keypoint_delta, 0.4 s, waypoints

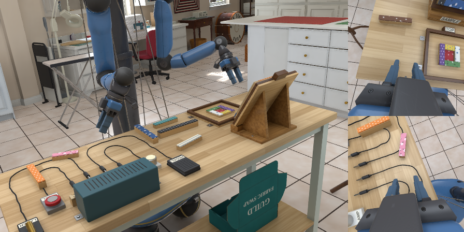R -326 494 1188, -49 84 -23, -43 0 90, 41. L 297 475 1655, 32 82 -48, -83 0 -56, 37. Camera 585, -3 36 93, 100 8 0

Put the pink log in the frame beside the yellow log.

R393525428470497526501498536 L500500500
